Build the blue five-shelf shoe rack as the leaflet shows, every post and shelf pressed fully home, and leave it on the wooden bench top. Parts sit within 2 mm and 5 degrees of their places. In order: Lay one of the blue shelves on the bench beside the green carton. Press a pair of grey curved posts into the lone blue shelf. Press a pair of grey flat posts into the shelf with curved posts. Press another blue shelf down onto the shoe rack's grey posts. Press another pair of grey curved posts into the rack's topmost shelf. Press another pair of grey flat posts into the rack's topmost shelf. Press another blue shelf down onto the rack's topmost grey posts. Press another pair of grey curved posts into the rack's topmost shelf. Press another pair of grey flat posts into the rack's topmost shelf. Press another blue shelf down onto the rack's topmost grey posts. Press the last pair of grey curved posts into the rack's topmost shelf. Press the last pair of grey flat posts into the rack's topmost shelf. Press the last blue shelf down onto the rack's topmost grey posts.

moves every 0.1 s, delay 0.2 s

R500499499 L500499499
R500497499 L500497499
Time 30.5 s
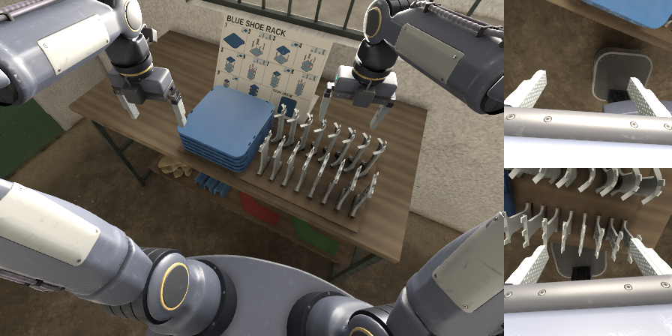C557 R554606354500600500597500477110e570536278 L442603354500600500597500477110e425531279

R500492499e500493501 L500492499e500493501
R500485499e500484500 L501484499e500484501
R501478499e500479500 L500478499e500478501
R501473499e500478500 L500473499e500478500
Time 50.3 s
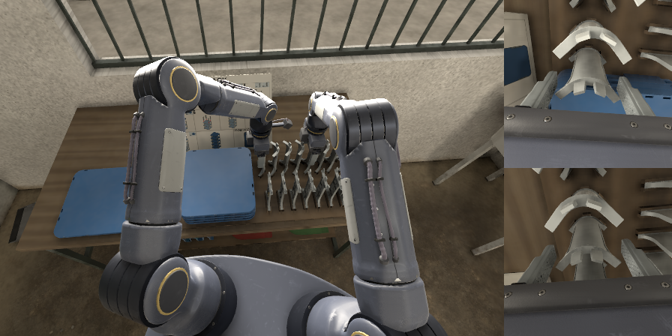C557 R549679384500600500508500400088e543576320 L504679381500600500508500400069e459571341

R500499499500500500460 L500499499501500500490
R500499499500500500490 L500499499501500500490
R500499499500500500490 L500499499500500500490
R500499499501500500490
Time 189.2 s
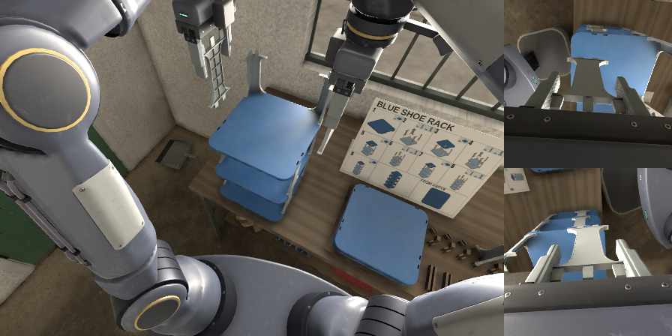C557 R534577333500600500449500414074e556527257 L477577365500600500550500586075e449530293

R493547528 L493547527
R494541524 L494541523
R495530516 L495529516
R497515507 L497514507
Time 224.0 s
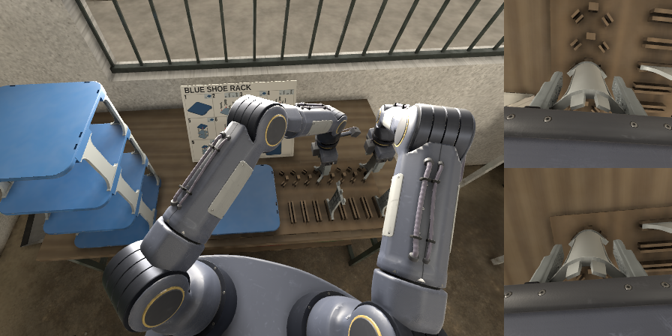C557 R606676376515599501507500400067e571572316 L561676373516599501506500400067e498580330

R499439499 L499439499
R497439498 L496439500500498500500
R493441497 L492441500500495500500
R482445493499499500500 L480445502500487500500
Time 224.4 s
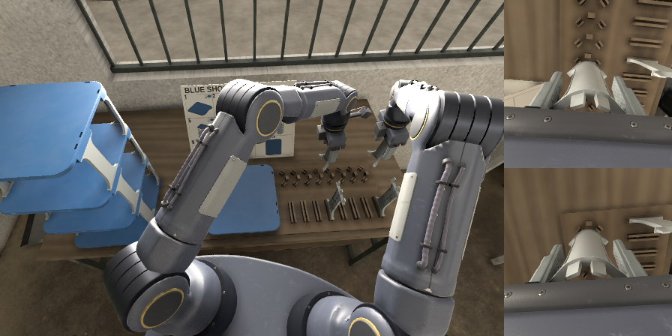C557 R606655376515599502507501400067e570560309 L561655373516599501507500400067e493567326

R471449490499498500500 L469449504500478500500
R464449487500497499500 L462449505499472500500
R462450485500497499500 L460450505499470500500
R462450485500496500500 L458450505500468501500
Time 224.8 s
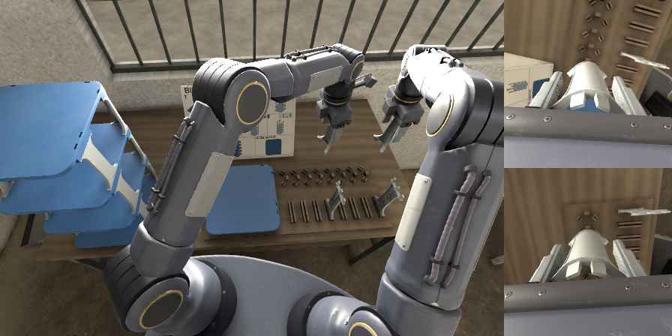C557 R597632373515599501509500400067e564548299 L552632375515599505530500405067e484554320

R462451485499496501500 L458451506500467501500
R462452484499496500500 L459451506500466500500
R462452484500496500500 L459451506500465500500
R461451484500497500500 L458450506500465500500
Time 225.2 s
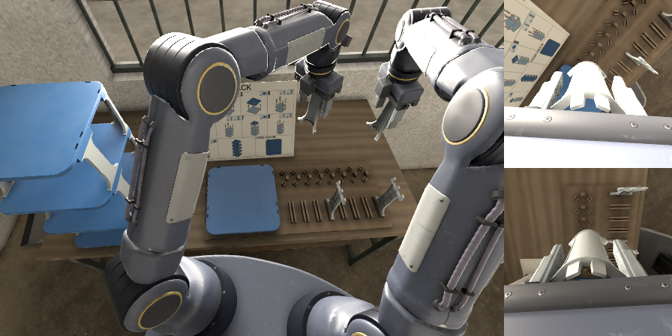C557 R582611367515599502514500401067e558539288 L535611378511599511570500429067e475543312

R462452484499497500500 L459452505500466501500
R462452485499496500500 L458452506500466501500
R462452486500496500500 L458452506500466500500
R463453487500497500500 L460454505500469500500
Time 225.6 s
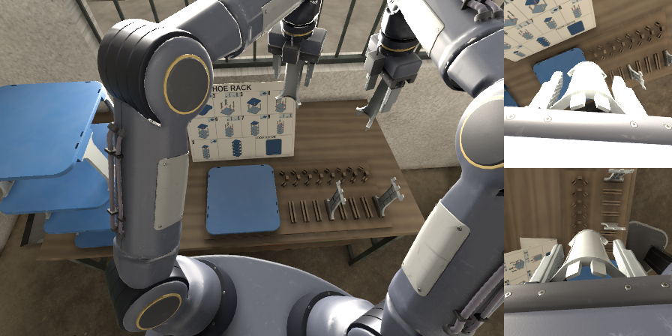C557 R566591361516599503520500402067e554534280 L517590381504599515596500473067e470538307

R465456488500497500500 L462456504500473501500
R472466491 L470466503500480501500
R480476494 L479476502500486500500
R490488496500499500500 L489487501500493500500
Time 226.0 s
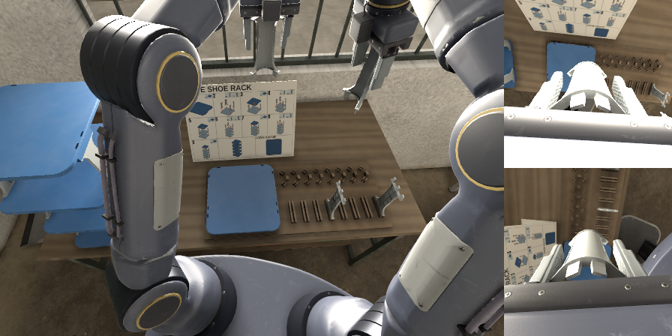C557 R551571356515599504524500403067e549533278 L501571383498599515599500516067e469538308

hold
hold
L501500498
hold
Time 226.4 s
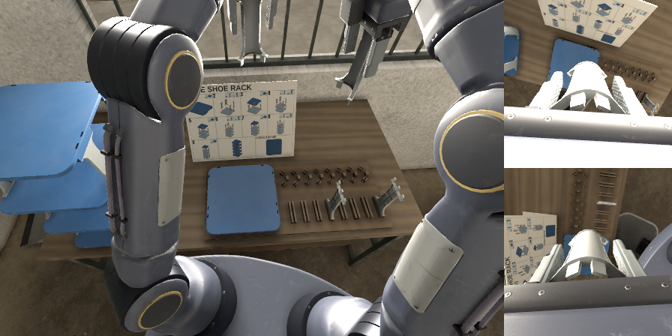C557 R547567355516599504525500403067e548533278 L497567384496599515597500525067e469539309

R500499499
hold
L501500498
hold
L500499498
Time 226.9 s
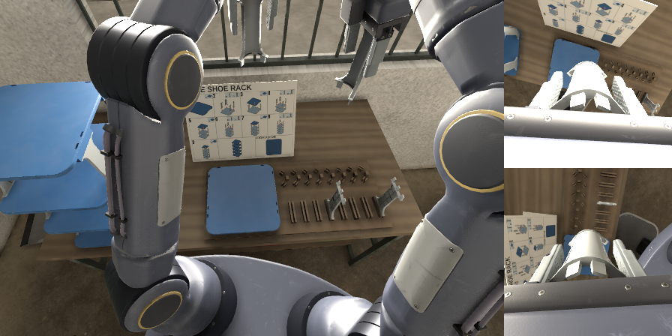C557 R547567355515599504525500403067e548533278 L497567384496599515597500525067e469539309

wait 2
B501502503
B502510512
B505521525
B507533539
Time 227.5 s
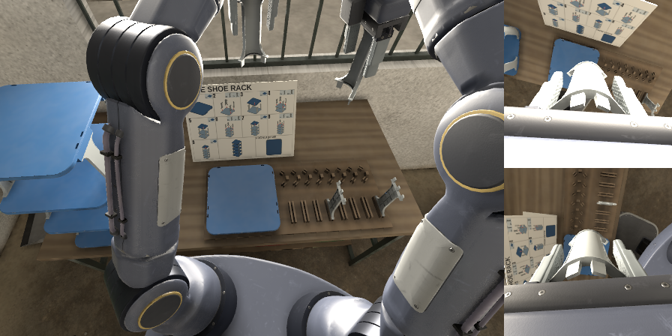C557 R547567355515599504525500403067e546533279 L497567384496599515597500525067e467539310

B509542551
B510551561
B510556568
B510560573
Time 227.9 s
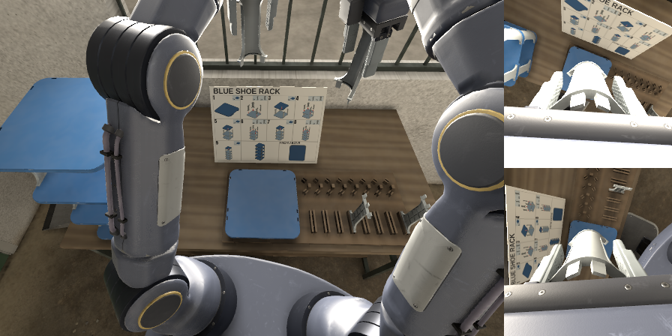C557 R546567355515599504525500403067e547533278 L497567384496599515597500525067e468539309

R499499498500500500500 B511563577
R498499499 B511563576
B511560572
R501499497 B510556567
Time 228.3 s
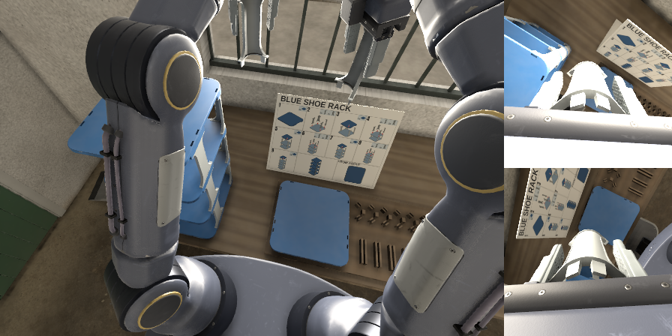C557 R547567355515599504525500403067e544533281 L497567383496599515597500525067e464539309

B509548559
B508539548
B506529535
B504518522
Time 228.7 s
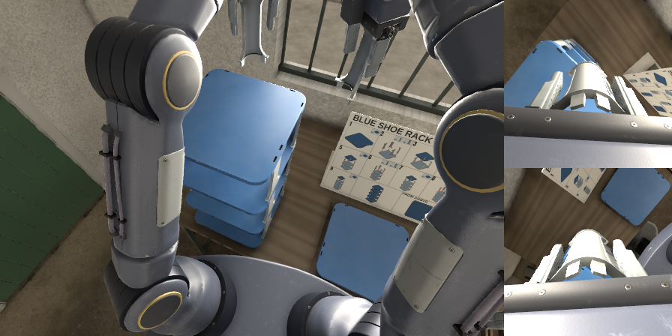C557 R547567355516599504525500403067e546533279 L497567383497599515597499525067e467539309

hold
hold
hold
hold
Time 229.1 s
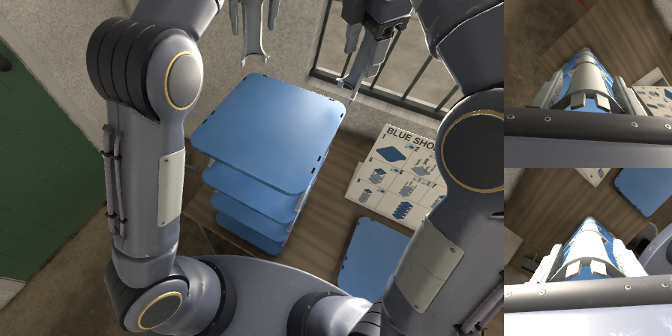C557 R547567355515599504525500403067e548533278 L498567383496599515597500525067e469539309

hold
hold
hold
R499500498
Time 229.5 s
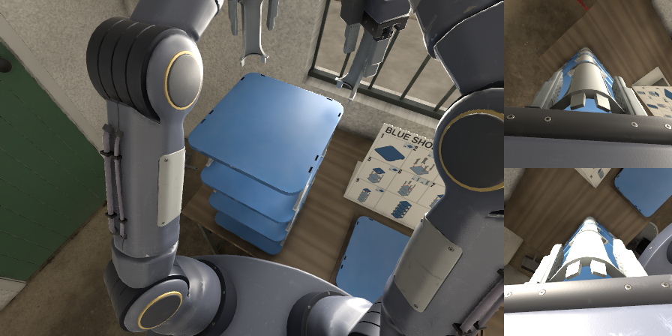C557 R547567355515599504525500403067e548533278 L497567384496599515597500525067e469539309

R495502496500499500500 L500502494
R491505495 L499505491
R492507495 L499507491
R495509497 L500508494
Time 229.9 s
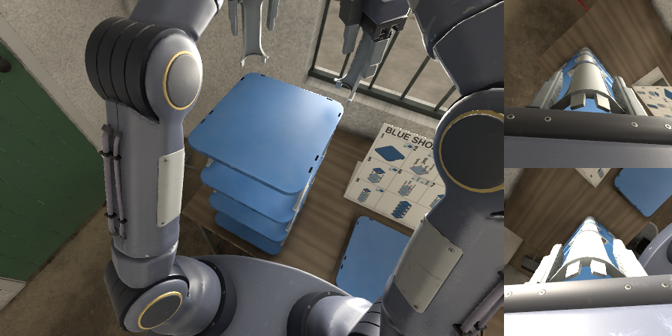C557 R545568354515599504526500403067e547533277 L497568382496599515597500525067e467537307

R498506498500499500500
L500502499
R500499499500500500500
hold
